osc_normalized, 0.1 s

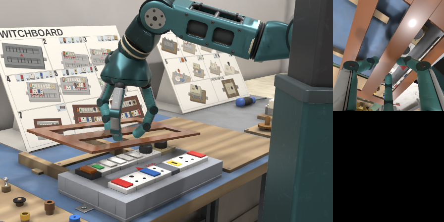R 200 318 86, -6 6 -100, -73 -69 0, 46, tips 0 -34 153, 26 15 151, -26 15 151. Base. Camera -674 335 340, 97 -11 -23, -11 -99 4

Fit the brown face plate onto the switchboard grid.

[-0.066, -0.072, 0.000, 0.016, 0.008, 0.008, 0.58, 0.000, 0.000, 0.000, 0.000, 0.000, 0.000, -0.006, -0.007, 0.000, 0.000, 0.000, 0.000]
